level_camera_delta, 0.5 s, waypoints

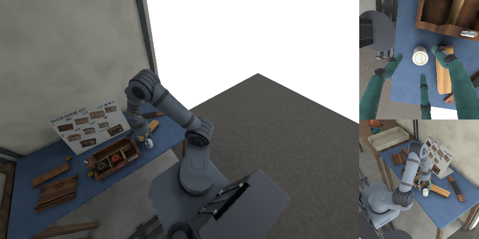R -238 764 406, 0 100 -1, -100 0 -1, 84. Base. Camera 879, 0 79 61, 100 0 0

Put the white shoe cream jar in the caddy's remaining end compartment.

R505514511501501500500
